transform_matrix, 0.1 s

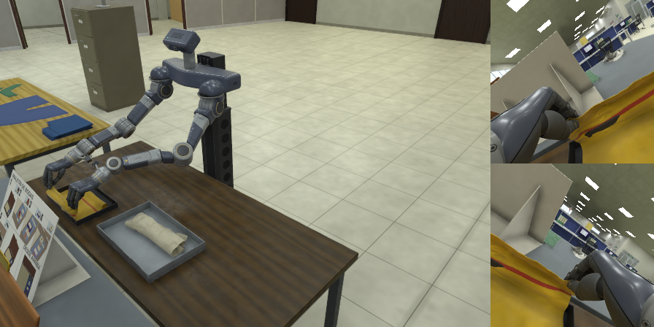R 805 -102 81, 53 7 -84, 84 1 54, 0, tips 15 50 122, 23 53 127, 2 52 127, -12 47 122, -27 49 109. L 804 113 81, 53 -7 -84, -85 -1 -53, 0, tips 15 -42 124, 22 -51 126, 3 -47 125, -12 -47 122, -27 -49 109. Base. Camera 1235 1575 990, -63 -62 -48, -70 72 -1
right matrix: -0.043 0.845 0.534 0.805 0.997 0.006 0.071 -0.102 0.056 0.535 -0.843 0.081; gripper: 0.000; thumb: 0.015 0.050 0.122; index: 0.023 0.053 0.127; middle: 0.002 0.052 0.127; ring: -0.012 0.047 0.122; little: -0.027 0.049 0.109
left matrix: -0.031 -0.847 0.531 0.804 -0.998 -0.007 -0.069 0.113 0.062 -0.532 -0.845 0.081; gripper: 0.000; thumb: 0.015 -0.042 0.124; index: 0.022 -0.051 0.126; middle: 0.003 -0.047 0.125; ring: -0.012 -0.047 0.122; little: -0.027 -0.049 0.109
base: 0.000 0.000 0.000

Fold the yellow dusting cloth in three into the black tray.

right matrix: -0.037 0.896 0.442 0.777 0.998 0.008 0.068 -0.102 0.057 0.443 -0.895 0.067; thumb: 0.021 0.085 0.097; index: 0.018 0.024 0.111; middle: 0.005 0.035 0.118; ring: -0.012 0.048 0.122
left matrix: -0.024 -0.898 0.439 0.774 -0.998 -0.004 -0.064 0.113 0.060 -0.440 -0.896 0.067; thumb: 0.022 -0.083 0.097; index: 0.018 -0.023 0.111; middle: 0.006 -0.034 0.117; ring: -0.012 -0.048 0.122
